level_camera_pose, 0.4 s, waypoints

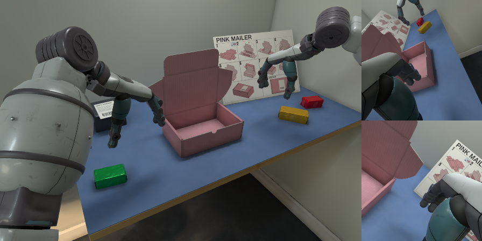R 328 372 785, -1 100 0, -54 0 84, 82, tips 22 7 153, 30 109 154, 6 110 154. L -112 365 522, 0 100 1, -74 1 -67, 119, tips 21 14 152, 29 -130 153, 6 -130 154. Base. Camera 541, 0 54 84, 100 0 0
R582593446499600500446500584082t500500500i500500500m500500500 L472591381500600501426501433119t500500500i500500500m500500500 B500500500

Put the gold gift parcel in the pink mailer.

R597598453500600500488500599082 Lt501499501i500500501
